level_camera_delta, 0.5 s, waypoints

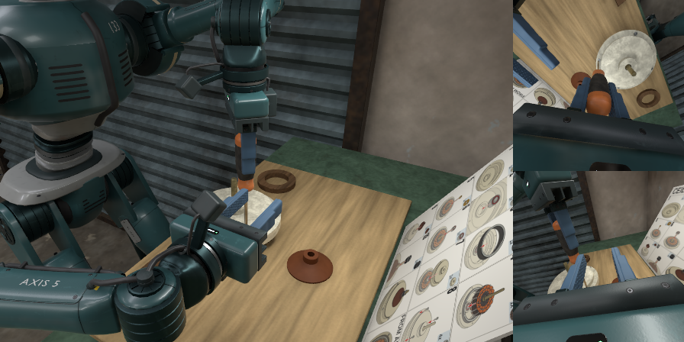R 3 296 432, 50 0 86, 86 0 -50, 44. L -16 279 529, 1 100 0, -20 0 98, 29. Base. Camera 1318, 0 49 87, 100 0 0

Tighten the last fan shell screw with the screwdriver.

R500500500 L498500502500366500471
